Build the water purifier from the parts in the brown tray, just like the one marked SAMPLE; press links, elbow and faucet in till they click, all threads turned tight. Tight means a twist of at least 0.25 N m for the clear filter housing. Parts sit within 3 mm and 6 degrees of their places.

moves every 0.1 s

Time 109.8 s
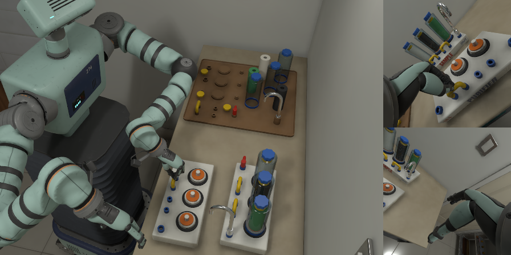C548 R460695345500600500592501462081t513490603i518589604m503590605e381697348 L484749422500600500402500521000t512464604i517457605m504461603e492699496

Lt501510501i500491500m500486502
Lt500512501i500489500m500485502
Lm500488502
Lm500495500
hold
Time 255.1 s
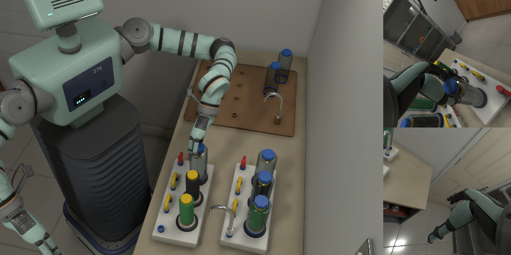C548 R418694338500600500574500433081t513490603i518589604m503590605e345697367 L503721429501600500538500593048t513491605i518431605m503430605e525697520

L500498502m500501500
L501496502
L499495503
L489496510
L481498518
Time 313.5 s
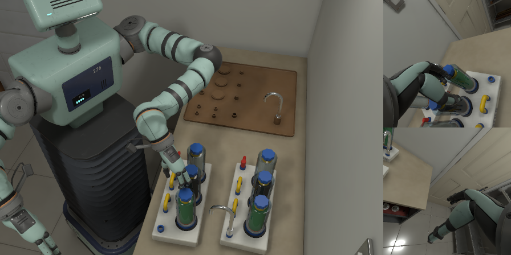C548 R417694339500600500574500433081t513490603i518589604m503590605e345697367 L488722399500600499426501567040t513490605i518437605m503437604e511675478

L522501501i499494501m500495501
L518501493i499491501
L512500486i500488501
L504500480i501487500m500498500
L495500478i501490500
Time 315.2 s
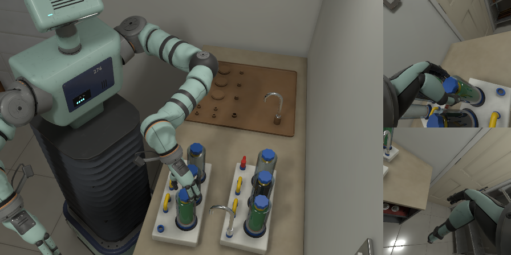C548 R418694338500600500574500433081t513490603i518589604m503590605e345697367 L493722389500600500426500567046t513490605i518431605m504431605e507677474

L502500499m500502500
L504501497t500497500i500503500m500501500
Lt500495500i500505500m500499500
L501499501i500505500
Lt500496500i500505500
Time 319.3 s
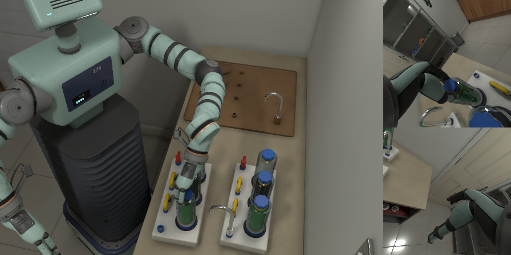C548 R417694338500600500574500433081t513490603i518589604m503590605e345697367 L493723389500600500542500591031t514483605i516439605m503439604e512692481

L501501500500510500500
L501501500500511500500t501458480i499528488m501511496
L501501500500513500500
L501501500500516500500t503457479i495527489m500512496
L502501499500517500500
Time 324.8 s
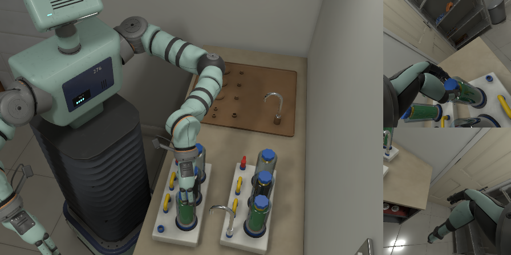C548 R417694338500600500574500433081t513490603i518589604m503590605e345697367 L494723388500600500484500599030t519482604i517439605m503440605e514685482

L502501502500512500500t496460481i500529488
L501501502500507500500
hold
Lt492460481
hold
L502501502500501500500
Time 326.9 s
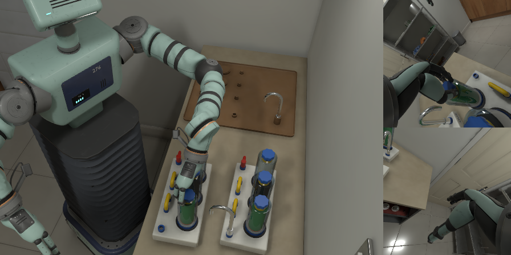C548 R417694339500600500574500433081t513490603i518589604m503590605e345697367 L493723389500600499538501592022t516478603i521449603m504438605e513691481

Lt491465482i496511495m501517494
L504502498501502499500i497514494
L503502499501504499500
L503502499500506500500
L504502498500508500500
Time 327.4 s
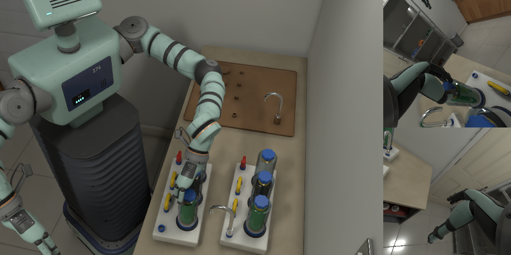C548 R417694339500600500574500433081t513490603i518589604m503590605e345697367 L494723389500600499543501590020t515478603i520451602m505439604e512692481

L504502498501508500500
Lt504464482i497512494m499512496
L502503497500502500500
Li498512494m499512496
Lt504460479i499518492m500518495
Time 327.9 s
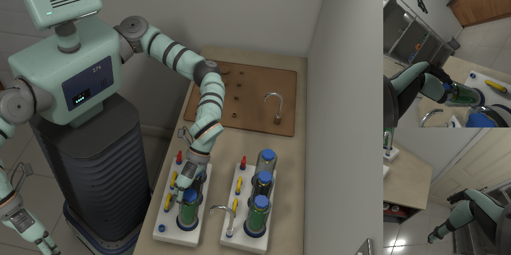C548 R417694339500600500574500433081t513490603i518589604m503590605e345697367 L494723389500600499549501587017t515476603i518453602m504440604e511692479

hold
L503503498500502500500t503461478i499519491m501519494
L503503499500505500500t502462478i499519490m501518494
L503502502501506499500t499478486i500520490m501516495
L503502505501506499500i500520489
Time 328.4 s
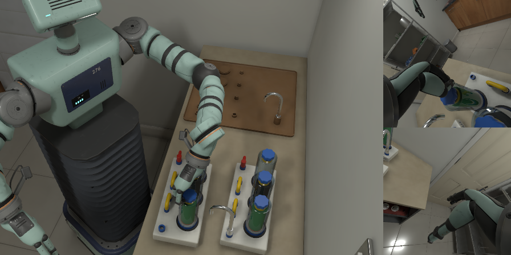C548 R417695338500600501574500433081t513490603i518589604m503590605e345697367 L492723387500600499556500583000t522457598i517455602m504449604e511692478

L504502505500507500500t497478485i499521488m500514494
L505502505500508500500t497478485i499522488m500515494
L505501505501510500500t497478484i499523487
L504500505501512500500t497477484m502515494
L503500504500513499500t497476483i499524486m501515493
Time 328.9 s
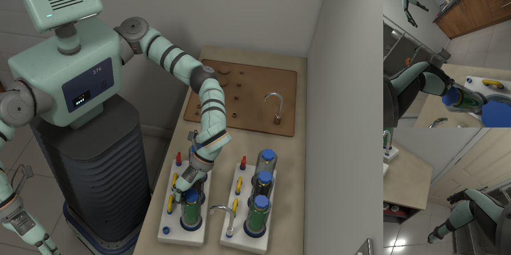C548 R417695338500600500574500433081t513490603i518589604m503590605e345697367 L494724388500600499569501572000t523457598i517456603m504452604e508692475

L502500504500513499500
L502500504501512500500i499524486
L502500504501510500500i499524486m500513494
L502500504500506500500t496476482i499524486
Li499524486m501511494
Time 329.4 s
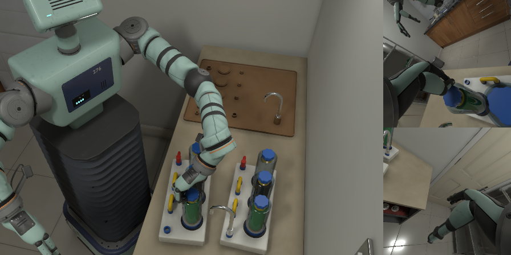C548 R417694338500600500574500433081t513490603i518589604m503590605e345697367 L494724388500600499582501557000t523456599i517457603m502457603e504691470

Lt496475481i499524485
Lt496474481i499524485m503510494
Lt498474482i499524485
L500500503t496479487i499519489m502507496
L499499501t492504501i500499499m501494500
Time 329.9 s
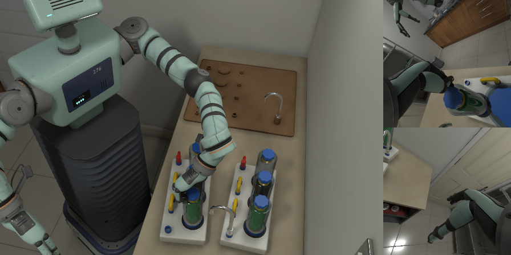C548 R417695338500600500574500433081t513490603i518589604m503590605e345697367 L494724388500600499582501557000t526450596i517462602m503460602e504691470

L499498501t490533509i501478504m501476504
Lt489538508i501472504m500477503
Lt489534506i501474504m501480502
L502500502501500499500t489531503i501486500m500490500
L505499503t490531501i500494500
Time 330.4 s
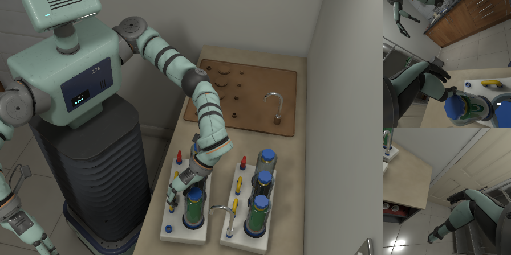C548 R416694338500600500574500433081t513490603i518589604m503590605e345697367 L492723387500600500582500557026t517472602i518434605m503434605e503691469

L506496504t491531500
L506493504t492530499m500499500
L505491504t495527498
L503492503
Lt494515497
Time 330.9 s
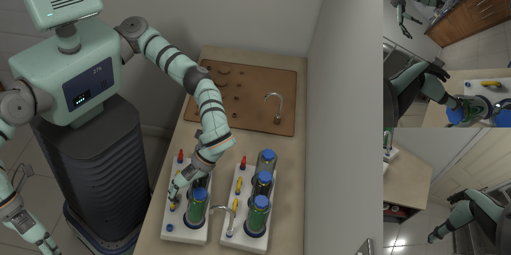C548 R418694339500600500574500433081t513490603i518589604m503590605e345697367 L493720388500600500582500557057t516501603i518431605m503431605e503689469

Lt491509498
Lt497493501
Lt503485502
Lt504485502
hold
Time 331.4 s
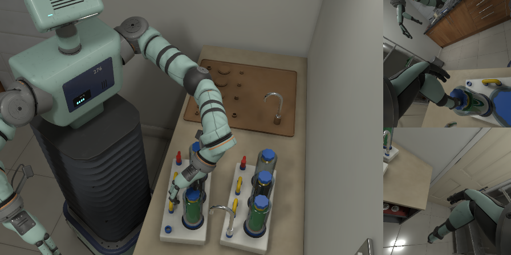C548 R417694338500600500574500433081t513490603i518589604m503590605e345697367 L494720387500600500582500557049t511493604i518431605m503431605e503688469

L499498504
Lt501498500
hold
hold
hold
L499498502
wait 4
L500499502
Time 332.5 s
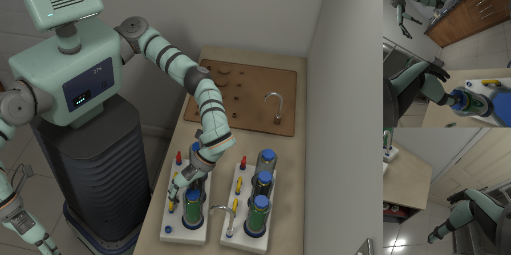C548 R417694338500600500574500433081t513490603i518589604m503590605e345697367 L493720388500600500582500557046t512490604i518431605m503431605e503688469

L500499501
hold
L500499502
hold
hold
L505498505
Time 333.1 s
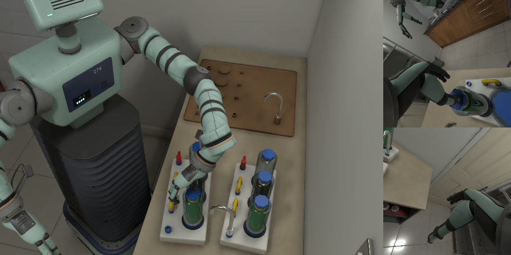C548 R417694338500600500574500433081t513490603i518589604m503590605e345697367 L494720388500600500582500557046t512490604i518431605m503431605e503688469

L510498507
L512499508
L512500507
L508504505
L502507503
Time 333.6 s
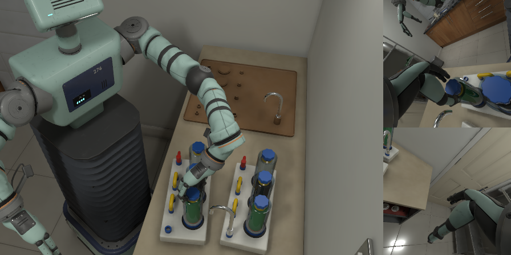C548 R418694338500600500574500433081t513490603i518589604m503590605e345697367 L499722390500600500582500557046t512490604i518431605m503431605e505689471

L500504502
hold
L499499502
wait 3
L500488503
L501478505499499500500t500497500i500503500m500503500
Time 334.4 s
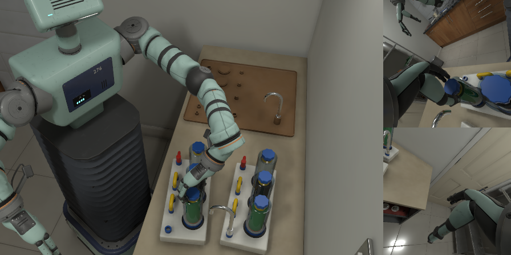C548 R417694338500600500574500433081t513490603i518589604m503590605e345697367 L499722390500600500582500557046t512490604i518431605m503431605e505689471

L509475516500497500500t500495500i500505500m500505500
L519478530500495500500i500505500e524493528
L525487540500493500500t500496500i500505500m500505500
L528494545500492501500t500496500i500505500m500505500
L529497545500492501500t500496500i500504500
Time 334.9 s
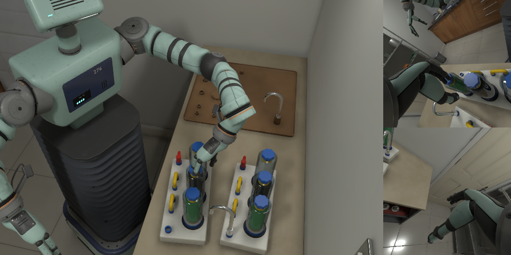C548 R418694338500600500574500433081t513490603i518589604m503590605e345697367 L510712406501600499576500565033t513484604i517438605m503438605e518688488

L529499545500492500500t500496500
L529499545501491500500t501491498i500507498m500503499
L529499545501491501500t500499500i500501500m500501500
L530499545500492501500t500493499i500505499m500503500
L530499545500492500500t500503501i500497501m500499501
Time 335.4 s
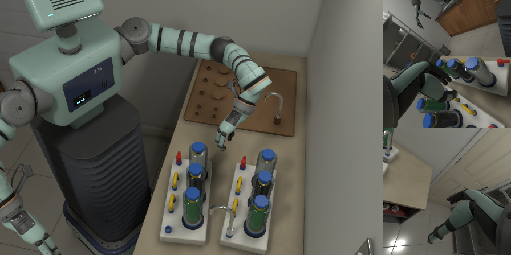C548 R417694338500600500574500433081t513490603i518589604m503590605e345697367 L526712430500600499564501577022t513478604i517443605m503442605e526690513

L529499545501492500500
L529499545501492500500t500504501
L529499545500492500500
L528499544500492500500
L528499544501491500500
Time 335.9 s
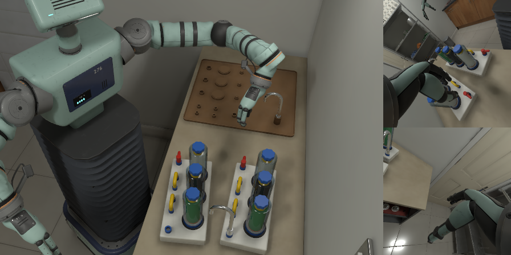C548 R418694338500600500574500433081t513490603i518589604m503590605e345697367 L542712454501600499551501586027t513481605i517441605m503441606e526688536

L528499544501491500500
L529499544500492500500
L529499544500492500500
L528499544501492500500
L528500544501492500500
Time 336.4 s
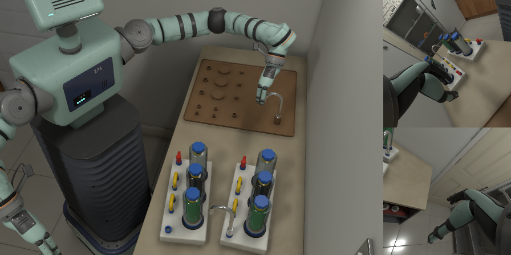C548 R418694339500600500574500433081t513490603i518589604m503590605e345697367 L559712478500600499537501593027t513481605i517441605m503441606e522685551

L528503544500491500500
L527506543500492500500
L525514540501493500500
L521521534501493499500
L513523521e499506503
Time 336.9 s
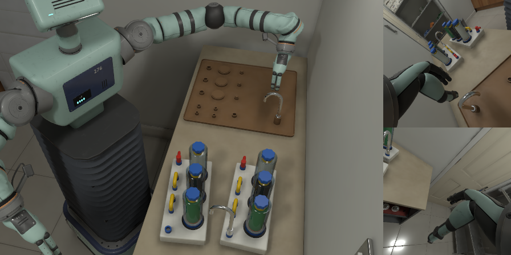C548 R418694339500600500574500433081t513490603i518589604m503590605e345697367 L573719500500600499522501598027t513481605i517441605m503441606e519685558

L505521508e499507500
L500512502500499500500e501505499
hold
hold
hold
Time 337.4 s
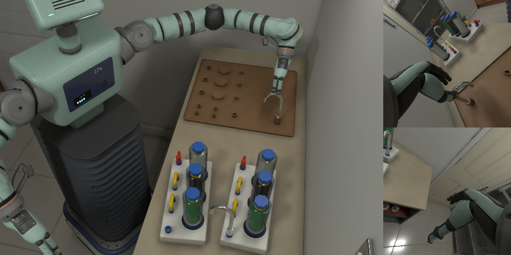C548 R418694339500600500574500433081t513490603i518589604m503590605e345697367 L575725502500600499521501598027t513481605i517441605m503441606e518687558

hold
hold
L499498499
L498498498
hold
hold
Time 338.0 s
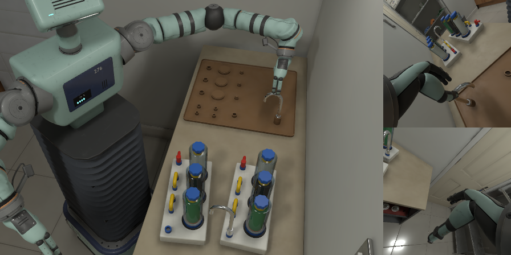C548 R418694338500600500574500433081t513490603i518589604m503590605e345697367 L575725502500600499521501598027t513481605i517441605m503441606e519687558

hold
L498505501
L498511501501500500500
L499512501
L499511501
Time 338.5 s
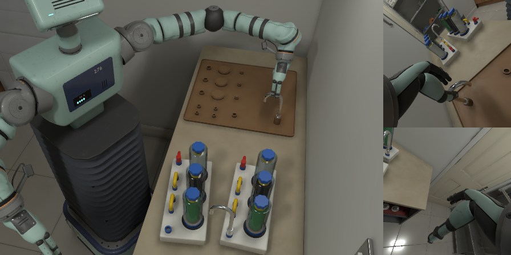C548 R418694339500600500574500433081t513490603i518589604m503590605e345697367 L575730502500600500521500598027t513481605i517441605m503441606e518689558

L498507501
hold
hold
Lt500496500i500503500m500503500
Lt500494500i500506500m500506500
Lt500494500
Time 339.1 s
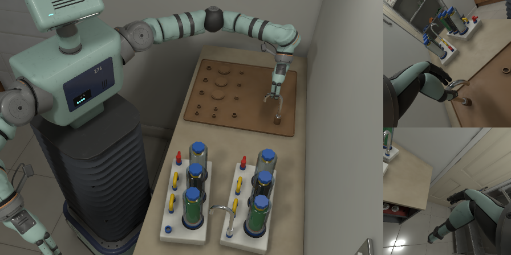C548 R418694339500600500574500433081t513490603i518589604m503590605e345697367 L574732502500600500521500598021t513478605i517444606m503444606e518689559

Lt500495500i500506500m500506500
Lt500495500i500506500m500506500
Lt500495500i500506500m500506500
Lt500495500i500506500m500506500
Lt500497499i500503499m500502499
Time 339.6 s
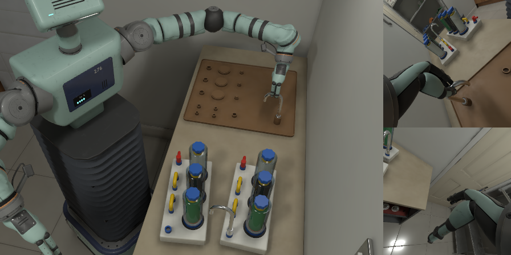C548 R418694339500600500574500433081t513490603i518589604m503590605e345697367 L574731502500600500521500598009t513473605i518451606m503451606e518689559

Lt500491497i500505498m500502498
Lt501485494i500507496m501504497
L500498500t501485494i499508496
L501494499t501486495
L502489499i499509497m500505498
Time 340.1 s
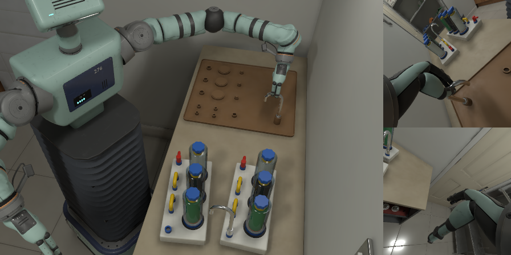C548 R418694339500600500574500433081t513490603i518589604m503590605e345697367 L575731502500600500521500598007t513471604i517451605m504451605e519689558

L501482500t501487496
L500475500
L498472500
L496470499
L493466497
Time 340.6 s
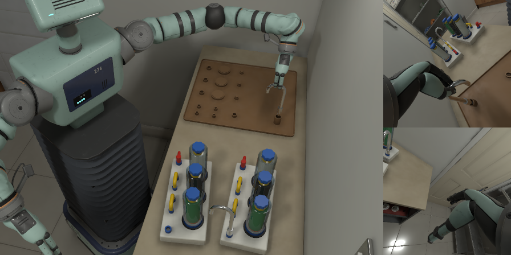C548 R418694339500600500574500433081t513490603i518589604m503590605e345697367 L575719501500600500521500598007t513471604i517452605m504451606e519684557

L490462495
L486457492
L483452490
L481450489
L479450488
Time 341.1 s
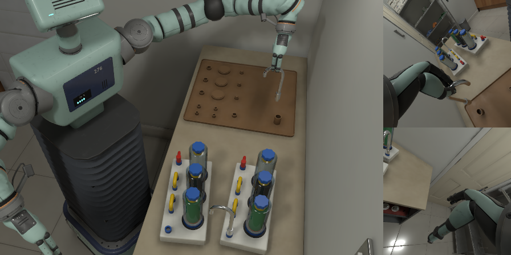C548 R418694339500600500574500433081t513490603i518589604m503590605e345697367 L569698497500600500521499598007t513471604i517452605m504451606e519675557

L474456486499499500500
L468462483
L461472479
L457482476500499501500
L454491475
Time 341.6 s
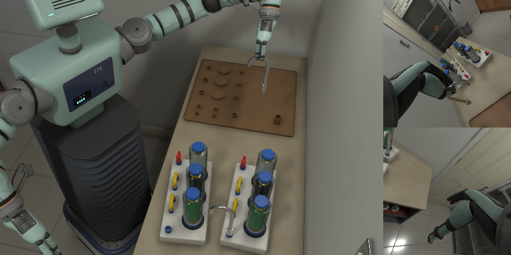C548 R418694339500600500574500433081t513490603i518589604m503590605e345697367 L549677486501600501519499598007t513471604i517451605m504451606e517668558

L453497474
L454499473499499500500
L454499472e502497495
L455499471
L457499469499500501500
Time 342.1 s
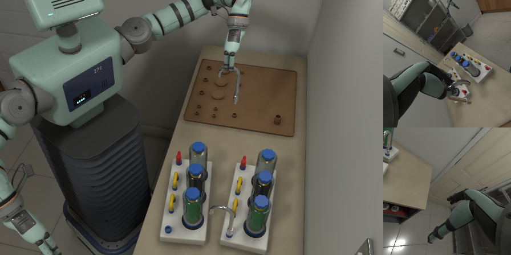C548 R418694338500600500574500433081t513490603i518589604m503590605e345697367 L527677472501600501517499598007t513471604i517451605m504451606e517666556

L459500465499499501500
L461500463
L463499461
L465499459499499501500
L467499457
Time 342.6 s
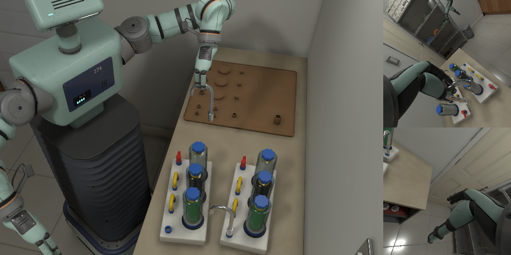C548 R418694338500600500574500433081t513490603i518589604m503590605e345697367 L504677450500600501515499599007t513471604i517451605m504451606e523665536

L470499456499499500500
L473499454
L475499453
L478499452499499500500
L480499451
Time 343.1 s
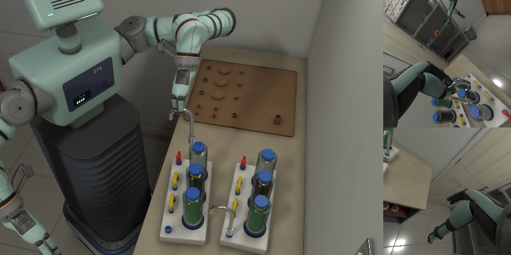C548 R418694338500600500574500433081t513490603i518589604m503590605e345697367 L490677424500600501514499599007t513471604i517451605m504451606e522662508

L480500450499499500500
L481503451
L482511453
L483521457499499500500
L485531464
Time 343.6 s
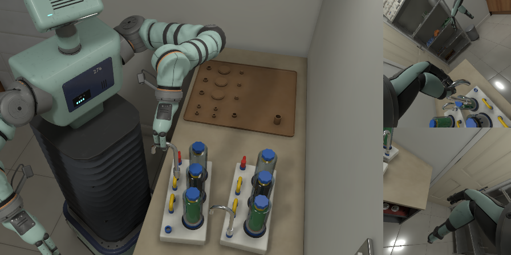C548 R417695338500600500574500433081t513490603i518589604m503590605e345697367 L479682398500600501512499599007t513471604i517451605m504451606e512662483

L488539470
L490545476
L491548481
L492549484499499500500
L494547486
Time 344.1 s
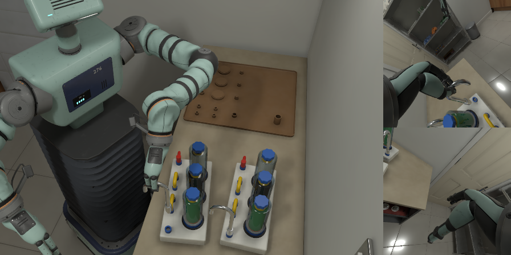C548 R417694338500600500574500433081t513490603i518589604m503590605e345697367 L474706384500600501511499599007t513471604i517451605m504451606e507676473

L496538492
L498527497
L499514500
L500503502
hold
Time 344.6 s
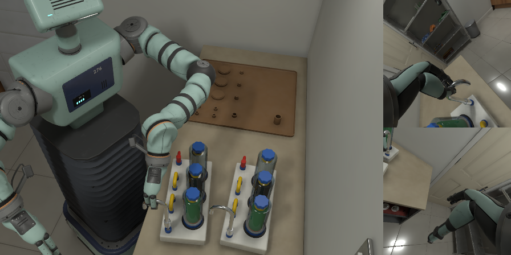C548 R417694338500600500574500433081t513490603i518589604m503590605e345697367 L472719381500600501511499599007t513471604i517451605m504451606e506684471

hold
hold
hold
L501498502
L501498503
hold
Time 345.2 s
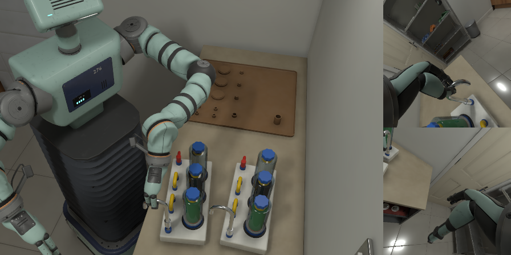C548 R417694338500600500574500433081t513490603i518589604m503590605e345697367 L473719381500600500511500599007t513471604i517451605m504451606e506684472

hold
hold
hold
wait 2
L499499502498500499500
L498500503497501499500
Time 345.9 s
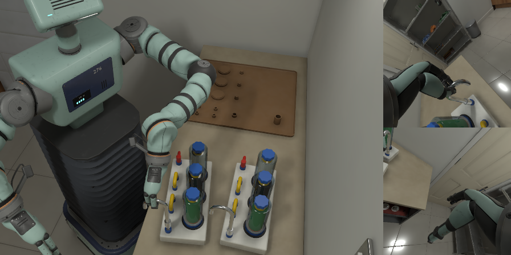C548 R417694338500600500574500433081t513490603i518589604m503590605e345697367 L473719382501600499511501599007t513471604i517451605m504451606e506684472

L499501503
L500502502
L499503501
L499504501
L500503502
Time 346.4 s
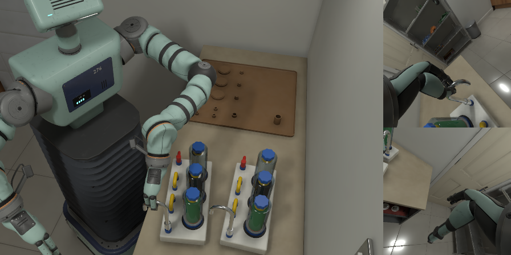C548 R417694338500600500574500433081t513490603i518589604m503590605e345697367 L472722382501600498512502599007t513471604i517451605m504451606e506686473

L500500502
hold
hold
L500501502t503479491i500514494m500508496
L500504502t505469484i499521490m500512494
Lt505468483
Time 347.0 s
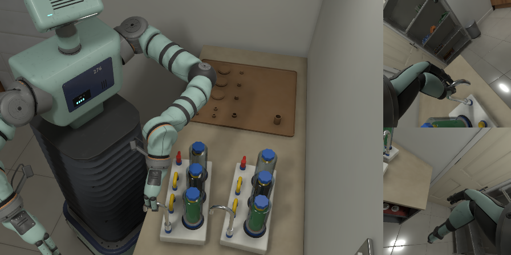C548 R417694338500600500574500433081t513490603i518589604m503590605e345697367 L472723382500600498512502599006t513470604i519452605m503451605e507687473

Li498521489m501512494
Lt504468483
Li498522489
L500499501
hold
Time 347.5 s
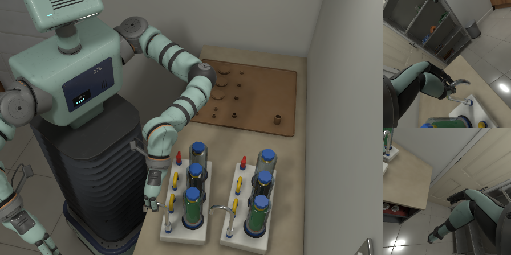C548 R417694338500600500574500433081t513490603i518589604m503590605e345697367 L472723382501600498512502599005t513470604i519452605m502452605e506687473

hold
L500501502
L500502502
hold
L500502501
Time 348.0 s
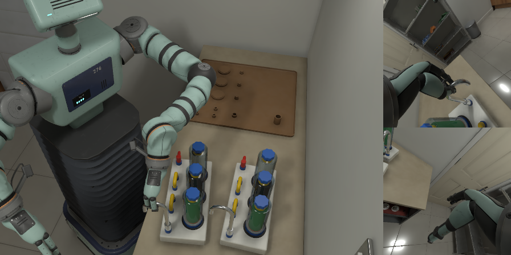C548 R417694338500600500574500433081t513490603i518589604m503590605e345697367 L472724382501600498512502599005t514470604i519452605m502452605e506688473

L501502501
hold
Lt503470485i498520491m502510495
L502500501501500500500t502474488i498517492m502509496
L502499501502500500500t502481493i499512495m501506497
Lt501493498i501505498m499502499
Lt500501500i502500500m499500500
